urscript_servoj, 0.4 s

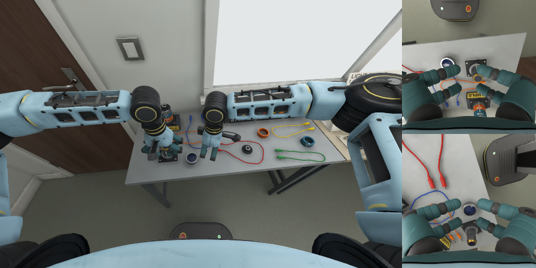R joints 100 25 -107 107 95 -76 -83, 409 -40 128, 0 0 -100, -96 29 0, 22, tips 19 -19 109, 19 20 109, -19 20 109, -19 -20 108. L joints 100 47 -101 124 94 -83 -14, 378 129 163, 0 0 -100, 0 100 0, 22, tips 19 19 109, 19 -20 109, -19 -20 109, -19 20 109. Torso joints 679. Base. Head 0 52. Camera 129 0 592, 61 0 -79, 0 -100 0
servoj([1.7377, 0.4344, -1.8590, 1.8654, 1.6539, -1.3196, -1.4525]) # right
rq_move(204) # right
set_thumb([0.019, -0.019, 0.109]) # right
set_index([0.019, 0.020, 0.109]) # right
set_middle([-0.019, 0.020, 0.109]) # right
set_ring([-0.019, -0.020, 0.108]) # right
servoj([1.7537, 0.8117, -1.7655, 2.1617, 1.6386, -1.4496, -0.2373]) # left
rq_move(204) # left
set_thumb([0.019, 0.019, 0.109]) # left
set_index([0.019, -0.020, 0.109]) # left
set_middle([-0.019, -0.020, 0.109]) # left
set_ring([-0.019, 0.020, 0.109]) # left
set_torso([0.679])
set_base([0.000, 0.000, 0.0000])
set_head([-0.0017, 0.9061])

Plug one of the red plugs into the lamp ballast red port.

servoj([1.7373, 0.4349, -1.8591, 1.8647, 1.6541, -1.3194, -1.4537]) # right
rq_move(202) # right
set_thumb([0.019, -0.020, 0.110]) # right
set_ring([-0.019, -0.019, 0.109]) # right
servoj([1.7525, 0.8063, -1.7651, 2.1584, 1.6386, -1.4491, -0.2351]) # left
set_index([0.019, -0.019, 0.109]) # left
set_middle([-0.019, -0.019, 0.109]) # left
set_ring([-0.019, 0.019, 0.109]) # left
set_base([0.001, -0.001, 0.0012])
set_head([-0.0039, 0.9056])
